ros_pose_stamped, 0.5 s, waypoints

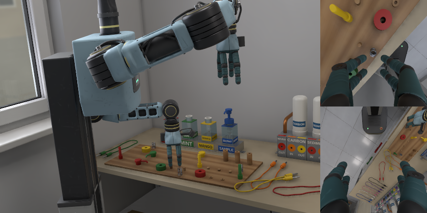R 411 -18 1257, 0 0 -100, 0 100 0, 112, tips 19 -66 131, 19 66 131, -19 66 131, -19 -66 131. L 218 271 873, 0 0 -100, 2 -100 0, 30, tips 19 23 131, 19 -23 131, -19 -23 131, -19 23 131. Base. Camera 234 -1265 1482, -4 97 -24, 100 2 -8
right_pose: {position: {x: 0.4110, y: -0.0183, z: 1.2566}, orientation: {x: 0.000, y: -1.000, z: 0.001, w: 0.001}}
right_gripper: {position: 0.1117}
right_thumb: {thumb_x: 0.0186, thumb_y: -0.0658, thumb_z: 0.1312}
right_index: {index_x: 0.0186, index_y: 0.0657, index_z: 0.1312}
right_middle: {middle_x: -0.0186, middle_y: 0.0657, middle_z: 0.1312}
right_ring: {ring_x: -0.0186, ring_y: -0.0657, ring_z: 0.1312}
left_pose: {position: {x: 0.2177, y: 0.2715, z: 0.8733}, orientation: {x: -1.000, y: -0.012, z: 0.001, w: 0.001}}
left_gripper: {position: 0.0297}
left_thumb: {thumb_x: 0.0185, thumb_y: 0.0230, thumb_z: 0.1313}
left_index: {index_x: 0.0186, index_y: -0.0229, index_z: 0.1312}
left_middle: {middle_x: -0.0186, middle_y: -0.0228, middle_z: 0.1313}
left_ring: {ring_x: -0.0186, ring_y: 0.0233, ring_z: 0.1309}
base: {forward: 0.0000, left: 0.0000, turn_left: 0.000}

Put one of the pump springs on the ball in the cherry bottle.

left_pose: {position: {x: 0.2158, y: 0.2729, z: 0.8374}, orientation: {x: -1.000, y: -0.013, z: 0.002, w: 0.000}}
left_gripper: {position: 0.0296}
left_thumb: {thumb_x: 0.0185, thumb_y: 0.0232, thumb_z: 0.1313}
left_index: {index_x: 0.0186, index_y: -0.0229, index_z: 0.1313}
left_ring: {ring_x: -0.0186, ring_y: 0.0227, ring_z: 0.1316}
base: {forward: -0.0001, left: 0.0000, turn_left: 0.000}
